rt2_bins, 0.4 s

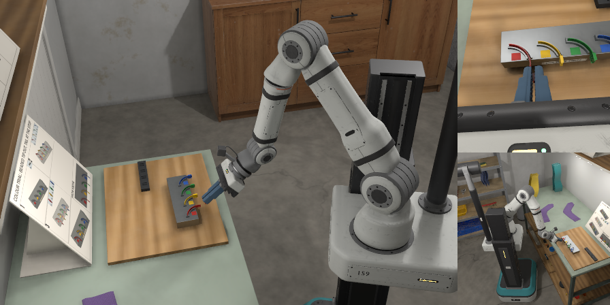R -48 -496 843, 29 -69 -66, -92 -39 1, 4. Base. Camera 1151 -165 1877, -80 -17 -57, -19 98 -4

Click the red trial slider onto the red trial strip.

0 129 129 126 128 128 128 255 128 128 128
